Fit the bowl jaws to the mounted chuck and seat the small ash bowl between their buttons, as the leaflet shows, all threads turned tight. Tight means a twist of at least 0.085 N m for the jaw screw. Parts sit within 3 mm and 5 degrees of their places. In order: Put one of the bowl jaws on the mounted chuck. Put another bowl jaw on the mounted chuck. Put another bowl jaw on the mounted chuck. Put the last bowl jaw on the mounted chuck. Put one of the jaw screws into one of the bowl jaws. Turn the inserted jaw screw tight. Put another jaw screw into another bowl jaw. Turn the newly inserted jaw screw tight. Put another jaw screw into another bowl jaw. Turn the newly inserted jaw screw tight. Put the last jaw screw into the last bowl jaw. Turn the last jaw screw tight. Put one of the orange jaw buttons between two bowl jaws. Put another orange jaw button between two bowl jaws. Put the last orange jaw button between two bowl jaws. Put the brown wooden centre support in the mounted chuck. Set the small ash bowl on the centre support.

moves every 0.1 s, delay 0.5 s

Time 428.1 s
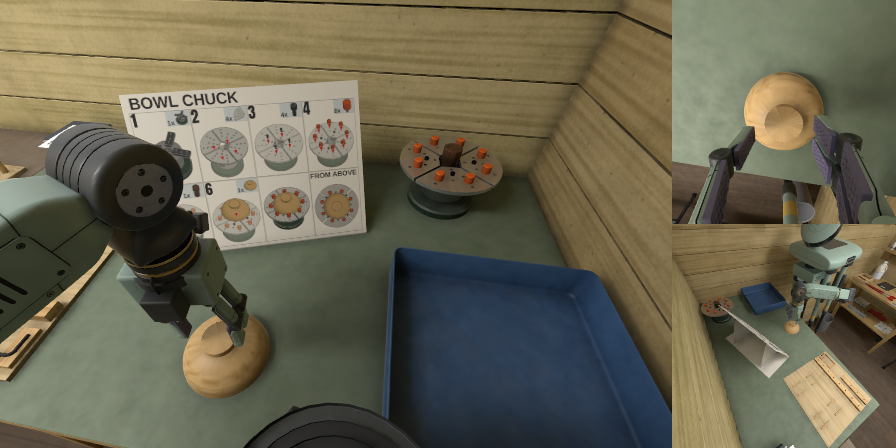C545 R454594298500600499600500503064e414548219 E498545

R500510501501500500493
R500509500
R500507500
R500504500
R500502500500500500481
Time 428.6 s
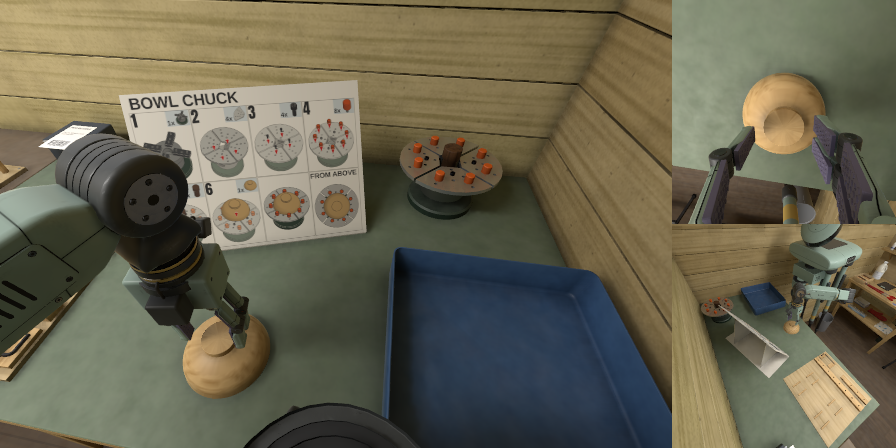C545 R454596298500600499600500503064e414549219 E498545

R500501500
hold
hold
hold
hold
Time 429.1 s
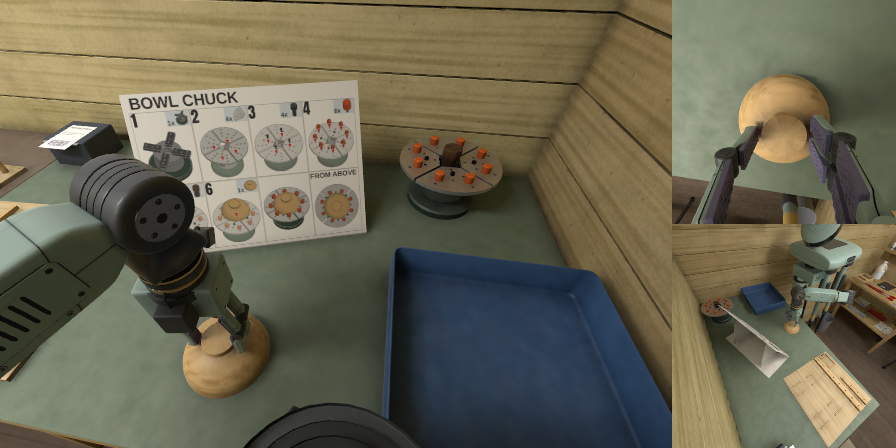C545 R454600298500600500600500503057e413551218 E498545

R500499500
R500493500
R500485500
R500476500
R501468500
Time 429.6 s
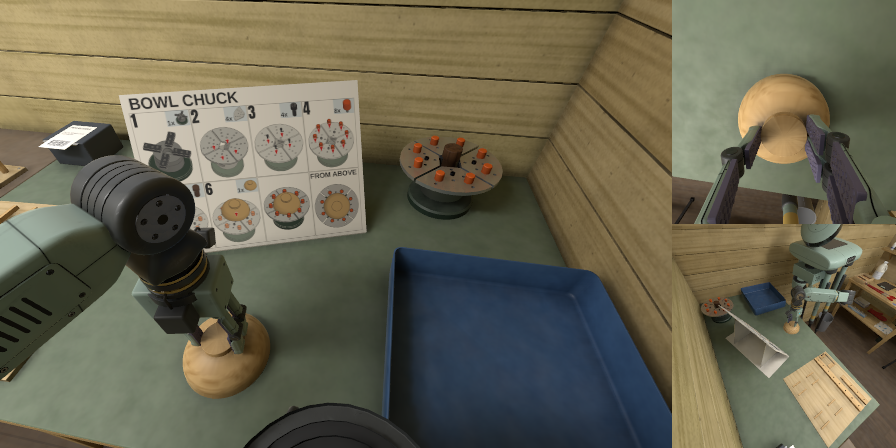C545 R454601298500600500600500503049e413552218 E498545

R502457500
R506446502
R517445508e503475527
R528448516e497480548
R539457525e493488571
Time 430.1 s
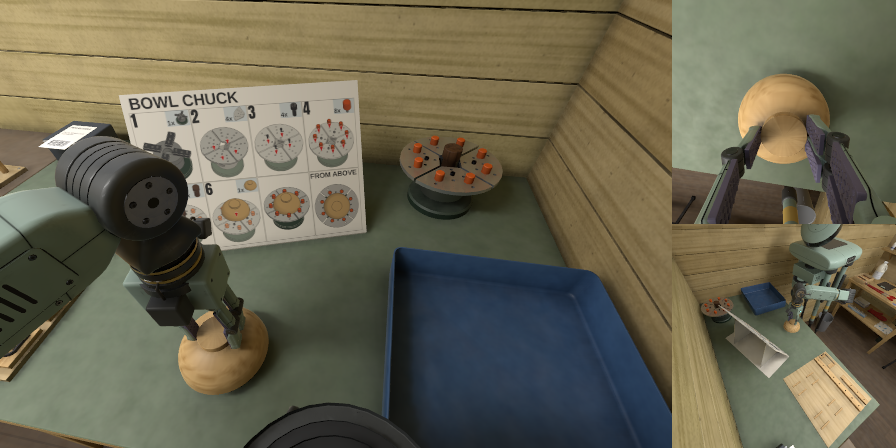C545 R454595298500600501600500503049e414549219 E498545

R545468530e496495584
R549476535e506494588
R550483538e517487576
R551487539e526480563
R552491541e532481559
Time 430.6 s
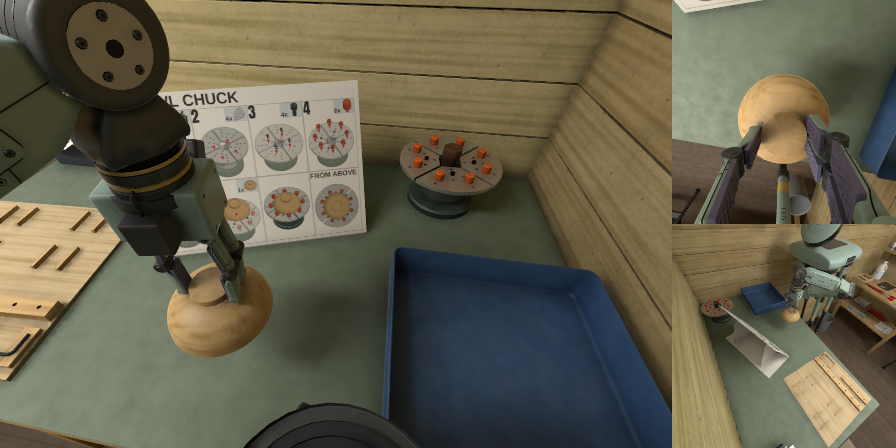C545 R461567302500600501600500503049e415537230 E498545

R552494543e536482554
R549497543e538486548
R548498544e539497553
R549500546e543500552
R548503547e545503547
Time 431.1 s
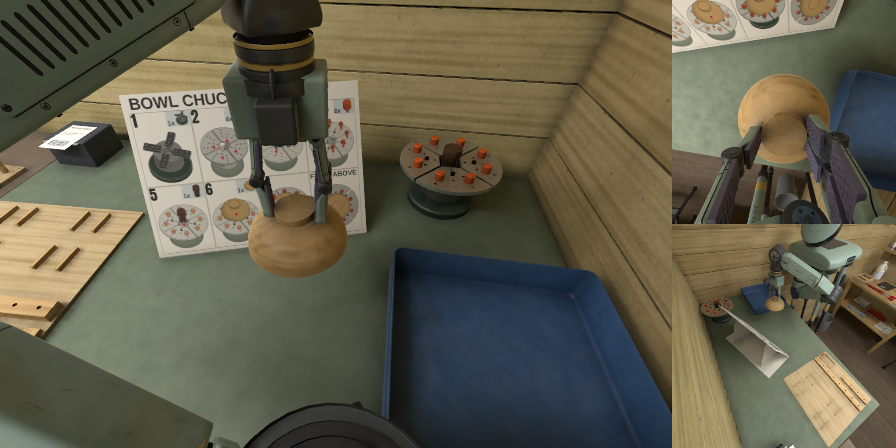C545 R487555320499600500600501503049e421531271 E498545

R547504546e548510546
R548506547e551510542
R547508548
R546509549
R544511548
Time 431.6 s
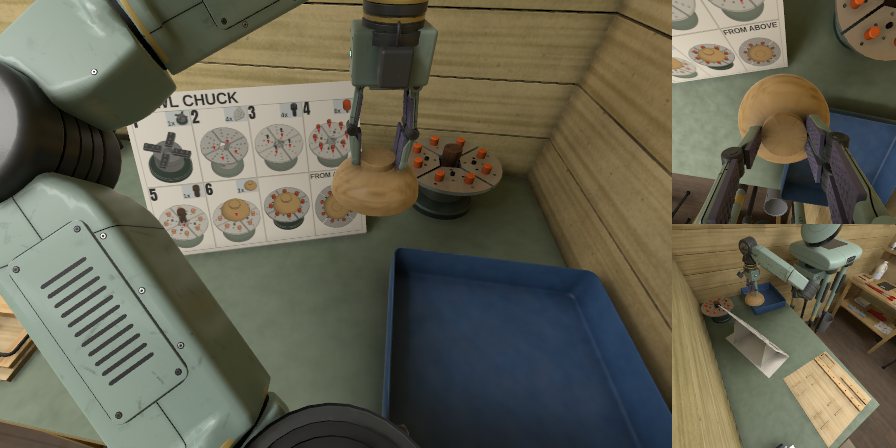C545 R513553344500600499600500503049e442525300 E498545

R542514548
R539516545
R532517538
R524518531
R513518519
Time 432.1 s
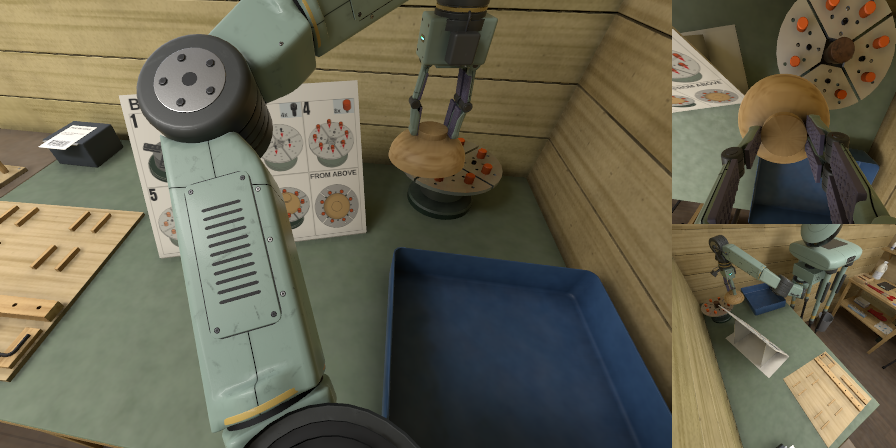C545 R538555369500600499600500503049e471529320 E498545

R505515509
R500510503
R500505501
hold
hold
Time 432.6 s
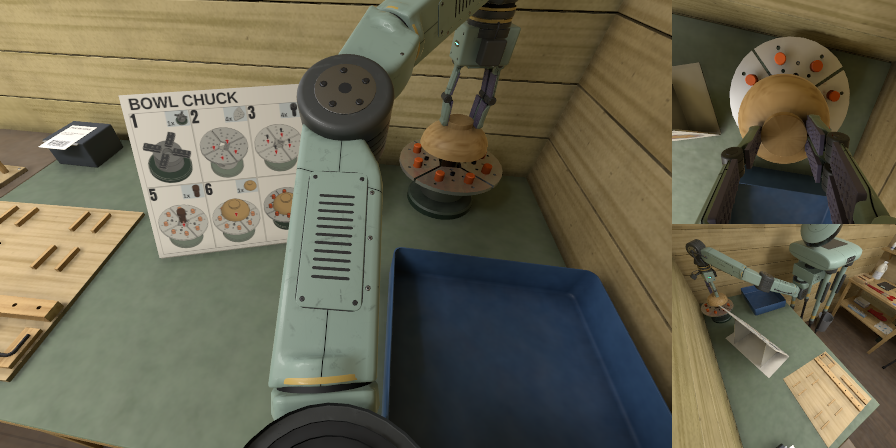C545 R557563390500600499600500503048e501535328 E498545

hold
hold
R500502500
R500505499499500500500
R500506499
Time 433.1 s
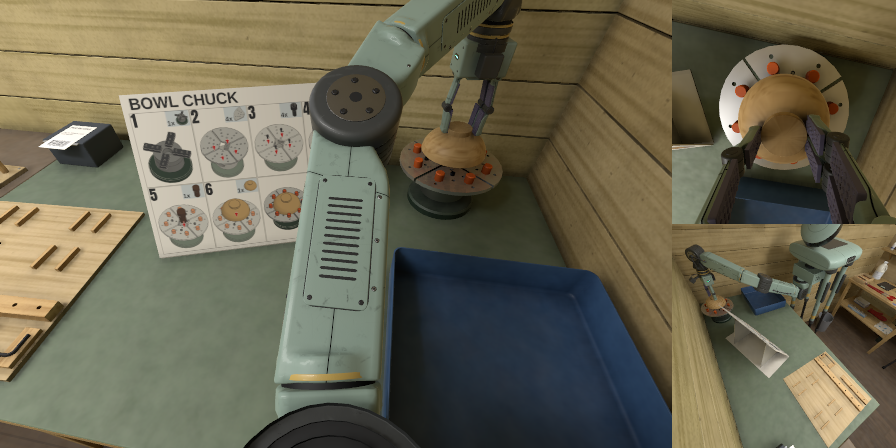C545 R558568392500600500600500503049e501537329 E498545

R500506500
R500505500
R500506500
R500506500
R500505500
R500505500
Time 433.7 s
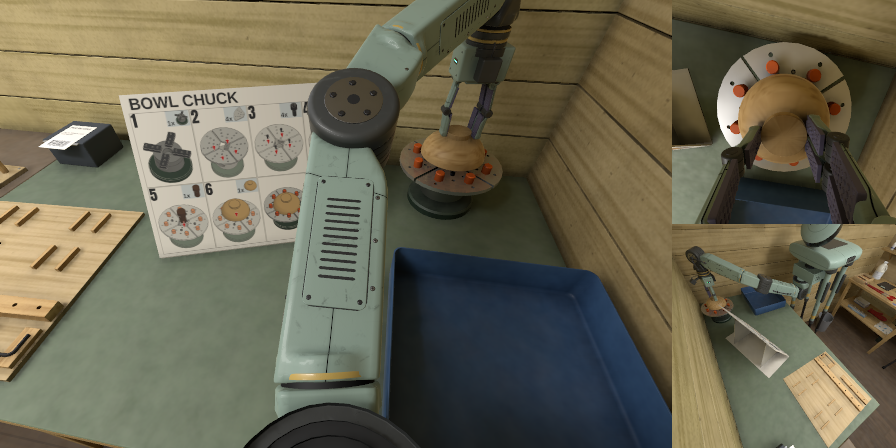C545 R558570392500600500600500503049e501538329 E498545

R499506500
R499505500
R500502500
hold
hold
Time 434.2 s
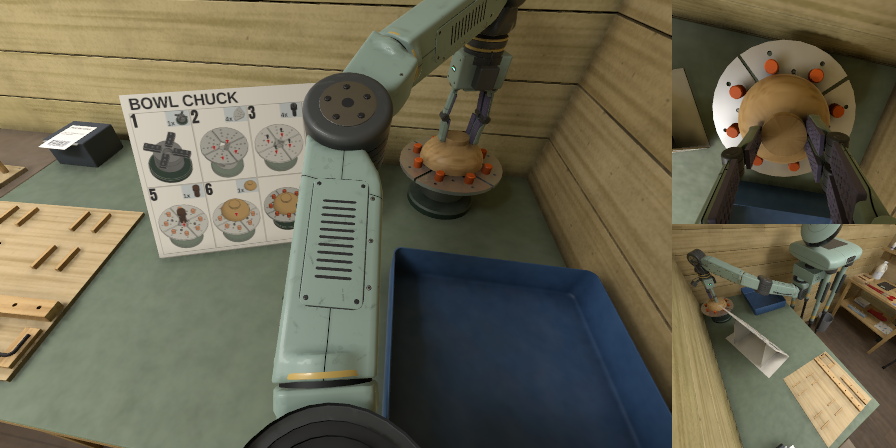C545 R558573392500600500600500503049e499540330 E498545

R500502500500500500510
hold
hold
hold
hold
hold
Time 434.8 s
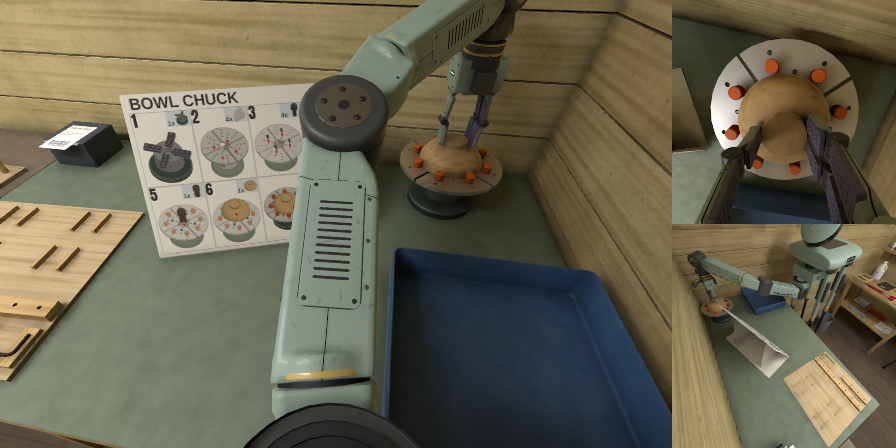C545 R558574392500600500600500503049e498540330 E498545

R501495500
R501487500
R499478497500500500521
R496472492
R494465485
R491460479
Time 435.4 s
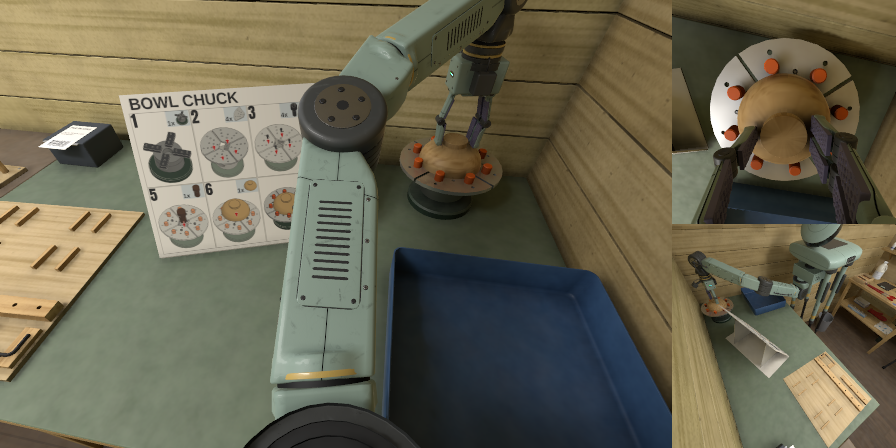C545 R558575392500600500600500503059e498540330 E498545

R489461476
R489466475
R491477479
R493489484
R496498490
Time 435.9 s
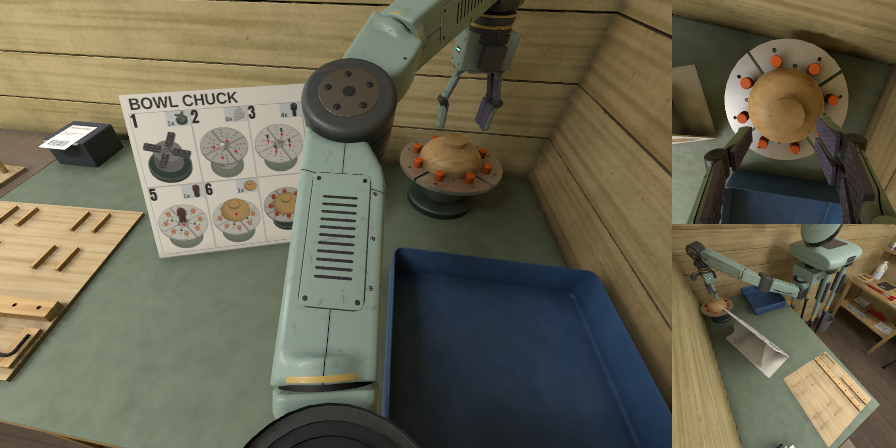C545 R557562389500600500600500503074e499535327 E498545

R498500496
hold
hold
hold
hold
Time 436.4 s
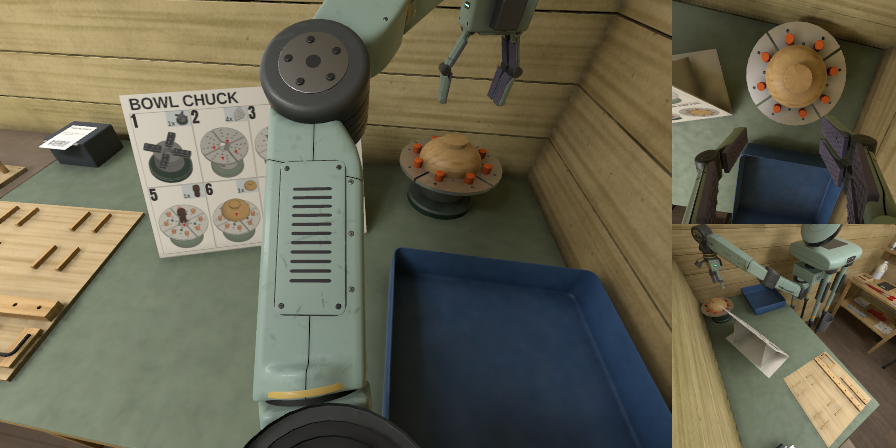C545 R552547377500600500600500503080e492526323 E498545

hold
hold
hold
hold
hold
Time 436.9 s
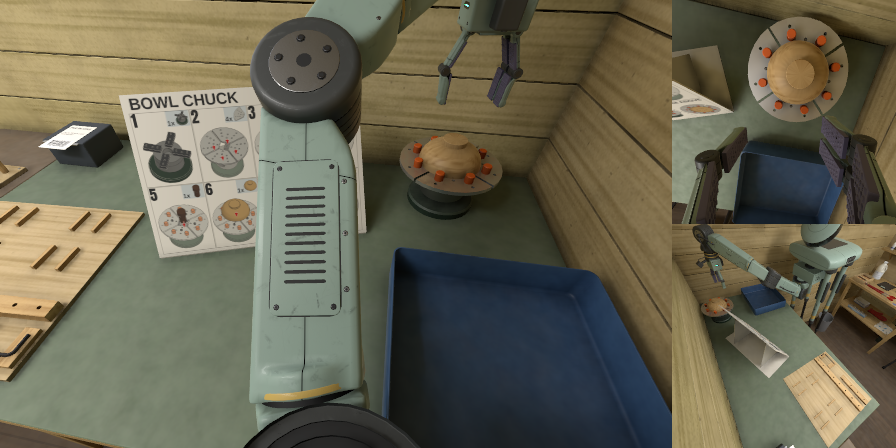C545 R551547376500600500600500503080e491526323 E498545

hold
hold
hold
hold
hold
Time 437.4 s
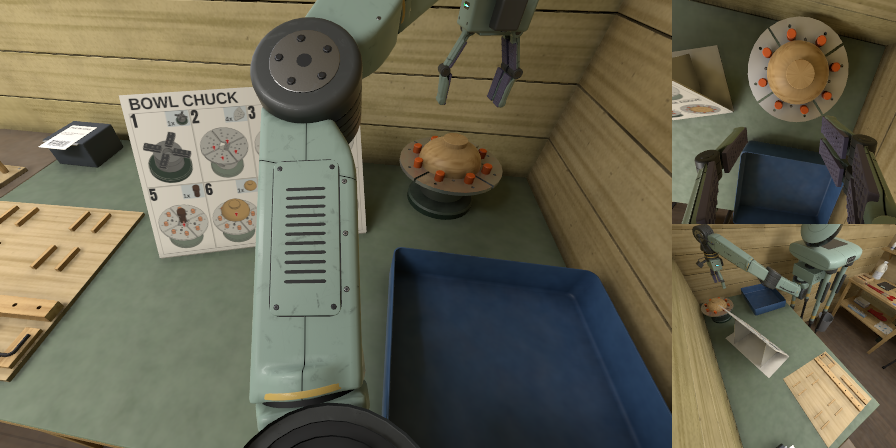C545 R551547376500600500600500503080e491526323 E498545

done
